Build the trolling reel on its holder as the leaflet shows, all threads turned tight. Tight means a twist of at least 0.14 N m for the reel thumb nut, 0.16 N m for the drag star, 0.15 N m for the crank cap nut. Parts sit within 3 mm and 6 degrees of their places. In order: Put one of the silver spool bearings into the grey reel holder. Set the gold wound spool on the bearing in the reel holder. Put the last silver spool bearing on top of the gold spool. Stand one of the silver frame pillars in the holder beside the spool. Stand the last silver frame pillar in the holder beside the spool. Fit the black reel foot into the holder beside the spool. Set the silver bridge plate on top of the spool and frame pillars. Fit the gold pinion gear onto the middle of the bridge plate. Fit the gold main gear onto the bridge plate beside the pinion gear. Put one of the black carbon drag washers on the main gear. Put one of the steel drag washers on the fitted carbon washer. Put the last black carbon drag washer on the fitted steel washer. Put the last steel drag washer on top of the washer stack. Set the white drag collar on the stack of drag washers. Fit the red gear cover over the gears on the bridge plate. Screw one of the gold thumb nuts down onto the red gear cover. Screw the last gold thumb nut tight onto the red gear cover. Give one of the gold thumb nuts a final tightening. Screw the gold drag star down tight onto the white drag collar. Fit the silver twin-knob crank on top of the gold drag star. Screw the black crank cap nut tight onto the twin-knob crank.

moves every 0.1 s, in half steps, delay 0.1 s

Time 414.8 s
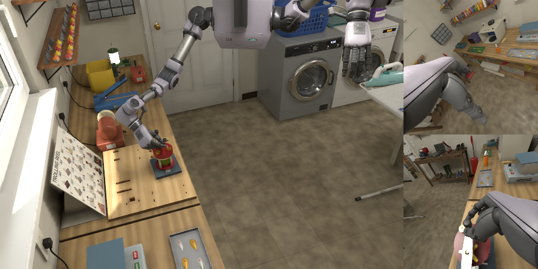C536 R434734558564572525519517403007t514530624i521559626m505545562r488543555l472540551e441688636 L609622505500600500524500597096t515512623i526395624m505394625r484394622l460398603e637567606

R500506500
hold
R500504500
R500502500
hold
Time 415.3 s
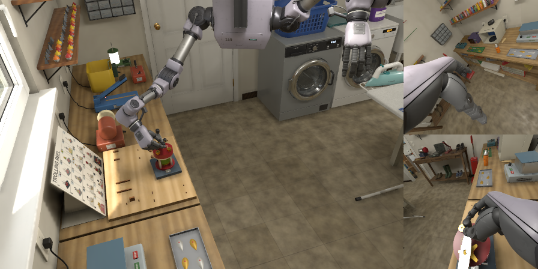C536 R434735558564573525519517403007t515530625i522559626m505545562r488543555l472540551e441688636 L609622505500600500524500597096t515512623i526395624m505394625r484394622l460398603e637567606

hold
Rt501510497
hold
hold
R500496500
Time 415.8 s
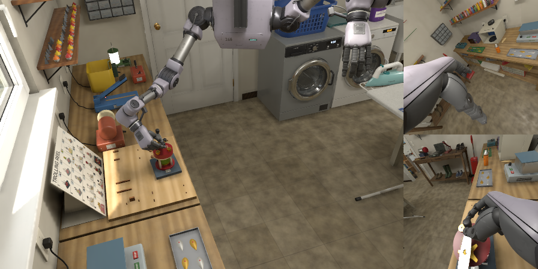C536 R434735558564573525519517403007t515530624i522559626m505545562r488543555l472540551e441688636 L609622505500600500524500597096t515512623i526395624m505394625r484394622l460398603e637567606

R500494500
R500492500
R500492500
hold
hold
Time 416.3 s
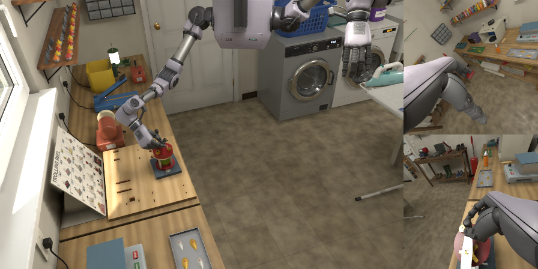C536 R434733558564573525519517403007t514531624i522559626m505545562r488543555l472540551e441688637 L609622505500600500524500597096t515512623i526395624m505394625r484394622l460398603e637567606

R500500500
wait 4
R500500498
hold
R498502498
hold
R500502500
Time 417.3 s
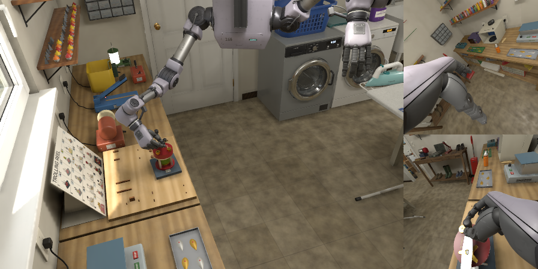C536 R434734558564572525519517403007t514531624i522559626m505545562r488543555l472540551e441687636 L609622505500600500524500597096t515512623i526395624m505394625r484394622l460398603e637567606

R500504500
R500504500
R500502498
R500502500
R500504500
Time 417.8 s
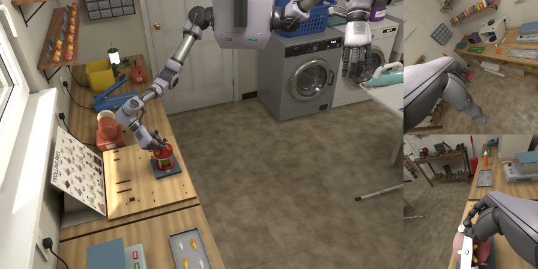C536 R434735558564572525519517403007t514531624i522559626m505545562r488543555l472540551e441687636 L609622505500600500524500597096t515512623i526395624m505394625r484394622l460398603e637567606

hold
hold
hold
hold
hold
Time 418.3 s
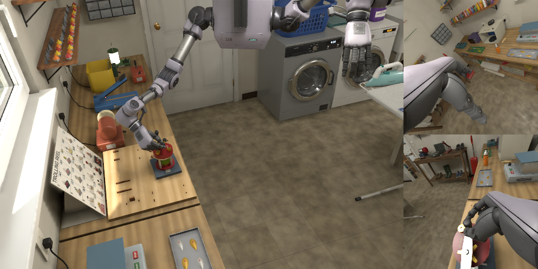C536 R434735558564573525519517403007t514531624i522559626m505545562r488543555l472540551e441687635 L609622505500600500524500597096t515512623i526395624m505394625r484394622l460398603e637567606

hold
hold
hold
hold
R500502500
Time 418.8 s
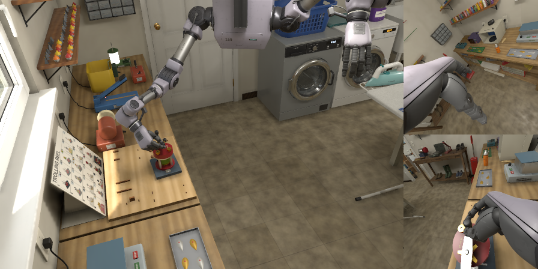C536 R434735558564573525519517403007t514531624i522559626m505545562r488543555l472540551e441687635 L609622505500600500524500597096t515512623i526395624m505394625r484394622l460398603e637567606

R500504500
R500506500
R500506500
R500504500
R500504500
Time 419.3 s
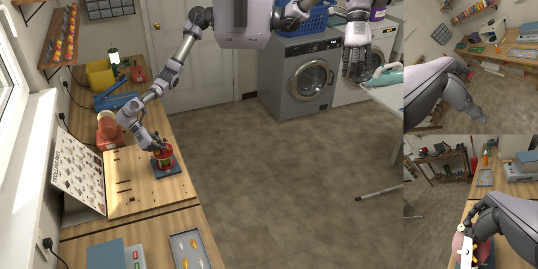C536 R434736558564573525519517403007t514531624i522559626m505545562r488543555l472540551e441687635 L609622505500600500524500597096t515512623i526395624m505394625r484394622l460398603e637567606

hold
hold
hold
Rt502505499i500495498
Rt500501500i500499500
Rt500499500i500501500
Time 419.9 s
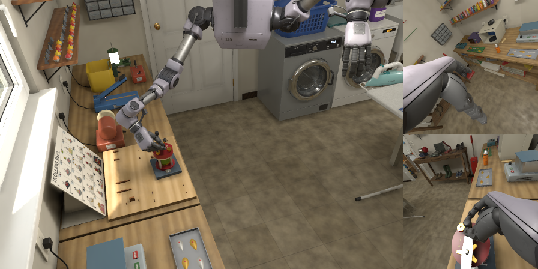C536 R434737558564573525519517403007t514530624i522559626m505545562r488543555l472540551e441687635 L609622505500600500524500597096t515512623i526395624m505394625r484394622l460398603e637567606

hold
Rt500499500i500501500
Rt500499500i500501500
Rt500495500i500505500m500500501r500500501
Rt501494500i501508500m500499505r500498505l500499504
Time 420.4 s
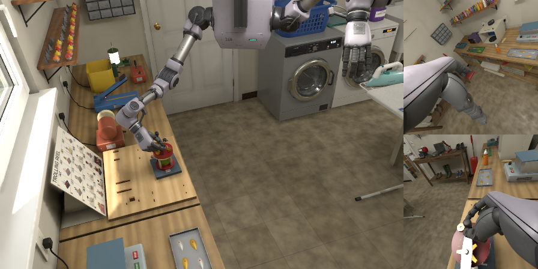C536 R434737558564573525519517403010t514528624i522561626m505545562r488543555l472540551e441687635 L609622505500600500524500597096t515512623i526395624m505394625r484394622l460398603e637567606

Rt501496500m500499506r500499505
Rt501499500i500503500m500500506r500499505l500499504
Rm500500506r500499505l500499504
Rm500499505r500499505l500499504
R500492500t500501500l500499503
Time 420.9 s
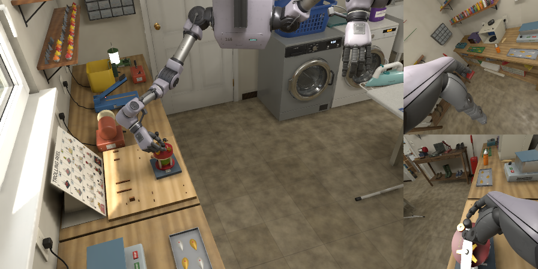C536 R434737558564573525519517403018t515524624i522569626m505544571r489541562l473539556e441687635 L609622505500600500524500597096t515512623i526395624m505394625r484394622l460398603e637567606

R500478500m500500502l500499502
R500472500m500500501
R500472500
R500480500
R500490500
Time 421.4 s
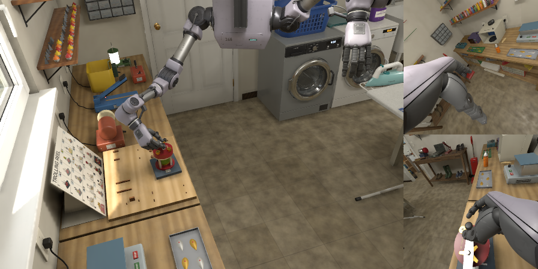C536 R434731558564573525519517403017t515524624i522569626m505543574r489541565l473538560e440687637 L609622505500600500524500597096t515512623i526395624m505394625r484394622l460398603e637567606

hold
hold
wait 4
R500486500
R500474500
R498480500
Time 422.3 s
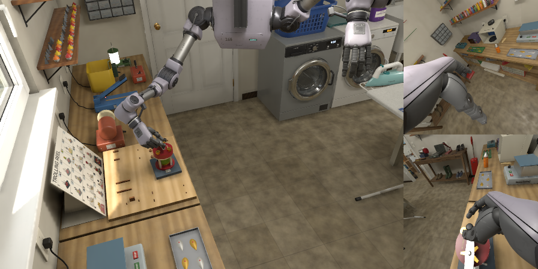C536 R434729558564572525519517403017t515524624i522569626m505543574r489541565l473538560e440687637 L609622505500600500524500597096t515512623i526395624m505394625r484394622l460398603e637567606

R500494500
hold
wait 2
Rt500496501i500505501m500500504
Rt500485502i502517502m500505522
Rt500473500i503528500m500523541
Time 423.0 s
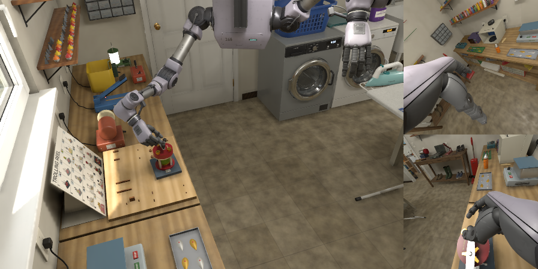C536 R434727558564573525519517403018t515524625i523570626m505543575r489541565l473538560e439687637 L609622505500600500524500597096t515512623i526395624m505394625r484394622l460398603e637567606

Rt500470498i503526498m500554543
Rt500478497i502519497m500555526
Rm500535506
Rm500515499
hold
